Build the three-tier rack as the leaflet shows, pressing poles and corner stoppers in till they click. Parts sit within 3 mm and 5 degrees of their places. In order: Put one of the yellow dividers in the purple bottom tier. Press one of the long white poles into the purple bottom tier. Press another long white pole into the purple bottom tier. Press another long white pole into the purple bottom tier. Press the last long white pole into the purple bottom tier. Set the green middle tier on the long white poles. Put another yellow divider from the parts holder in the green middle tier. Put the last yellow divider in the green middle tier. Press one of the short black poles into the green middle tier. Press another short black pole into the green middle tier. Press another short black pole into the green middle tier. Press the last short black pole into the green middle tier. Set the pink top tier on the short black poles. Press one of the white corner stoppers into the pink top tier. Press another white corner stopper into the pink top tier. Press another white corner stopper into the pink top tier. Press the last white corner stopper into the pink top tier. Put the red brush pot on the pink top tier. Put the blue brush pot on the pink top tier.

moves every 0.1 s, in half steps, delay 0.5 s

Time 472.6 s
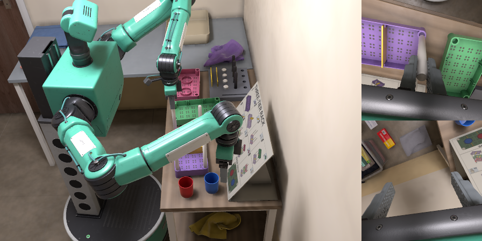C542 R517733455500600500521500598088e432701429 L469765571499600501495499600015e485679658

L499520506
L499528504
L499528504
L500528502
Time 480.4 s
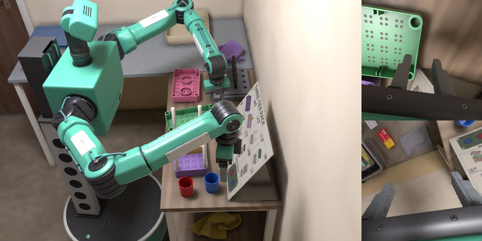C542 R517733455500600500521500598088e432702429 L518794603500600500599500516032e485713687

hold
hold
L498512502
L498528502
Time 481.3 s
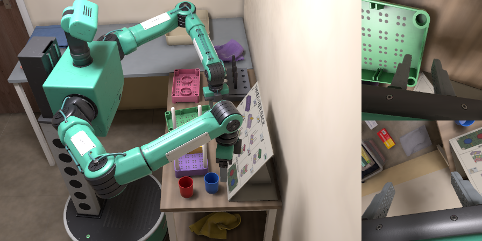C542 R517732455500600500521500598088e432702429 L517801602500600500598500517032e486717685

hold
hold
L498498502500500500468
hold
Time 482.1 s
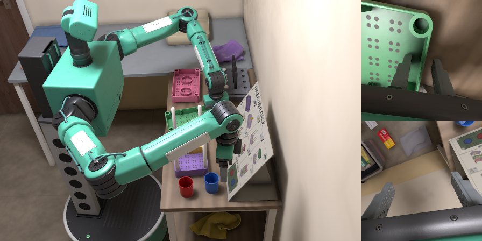C542 R517732455500600500521500598088e432702429 L517811602499600499598501517023e487723685

L498480502e500488498
L498458502e498478502
L498426500e495466503
L498404500e491456506
L498388502e489450506
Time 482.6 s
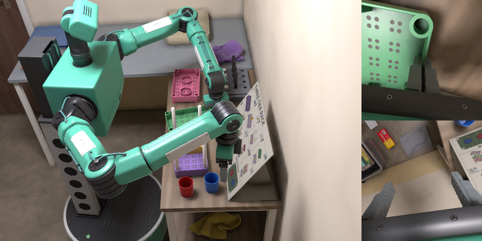C542 R517732455500600500521500598088e432702429 L517811602499600499598501517002e487722685

L495386503e486452508
L498382502e487452506
L498384502e487452502
L498386502e488452498
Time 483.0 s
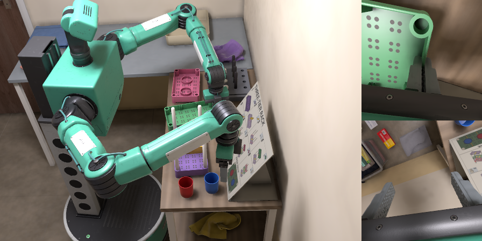C542 R517732455500600500521500598088e431701429 L517797602500600499598500517002e486715686

L496386499500496500500e489454496
L487394493500486500500e489456492
L478406486500476500500e492458486
L471430480500468502500e495462483
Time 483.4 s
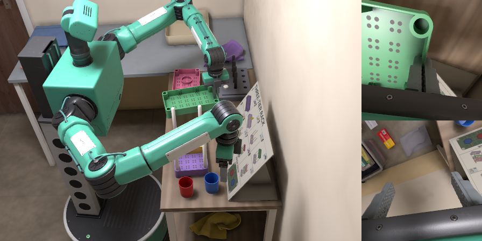C542 R517732455500600500521500598088e432701429 L517774602499600499598501517002e482705688

L468452477500464502500
L466470477500462502500
L464478477500462502500
L466482477500462502500
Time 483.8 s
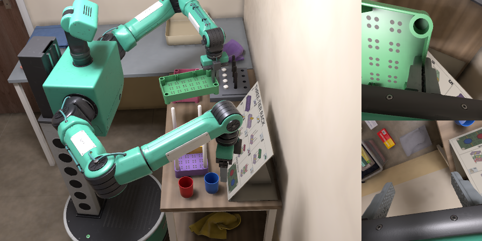C542 R517733455500600500521500598088e432702429 L515752601500600500596500527002e479695687

L466486477500462502500
L466490477498462502500e500478482
L466492477498464500500
L468492477500464500500
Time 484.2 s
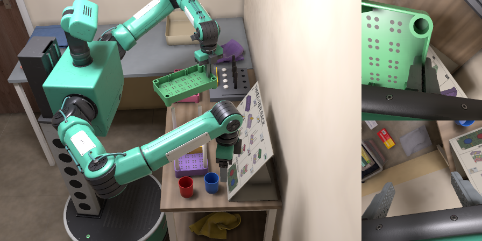C542 R517732455500600500521500598088e432701429 L509745596500600500586500552002e479689684

L466494477500462502500
L466496475498462502500
L466498477498462502500e498480481
L466500477498462502500
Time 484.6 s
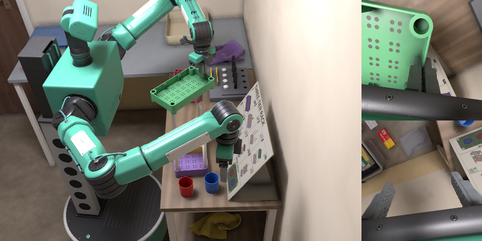C542 R517732455500600500521500598088e432701429 L502743591500600500568500573002e478684681

L466502477498462500500
L466506477500462500500
L464512477500462502500
L464524475498462502500
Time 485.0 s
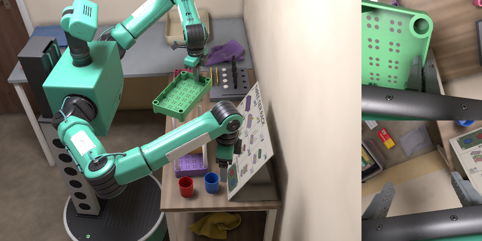C542 R517733455500600500521500598088e432701429 L495742585500600500542500591002e478680677

L468536477498464500500e505490473
L475544483498472500500e509496475
L482548490498482500500e512506480
L491542496498490502500e513514488
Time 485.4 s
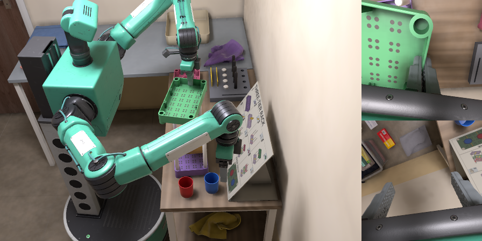C542 R517732455500600500521500598088e432701429 L489744580500600501518499598002e478675672

L498530502
L498514502498498500500
hold
hold
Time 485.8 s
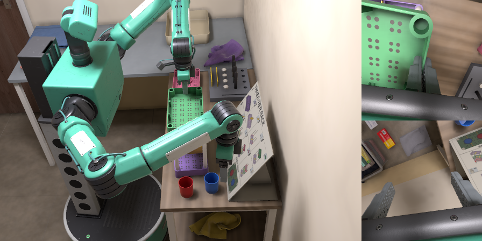C542 R517732455500600500521500598088e432701429 L484753576500600501497499600002e479674666

hold
L502506502
L502516500
L500524500496500499500
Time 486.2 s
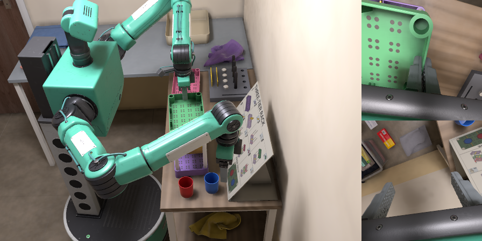C542 R517733455500600500521500598088e432702429 L483758576500600501495499600002e480675665

L498524500
L500526502
L500524502
L498520502
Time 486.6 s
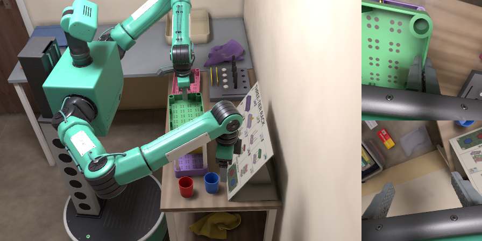C542 R517732455500600500521500598088e432702429 L484759576500600501495499600002e481676665

L498516502
hold
hold
hold
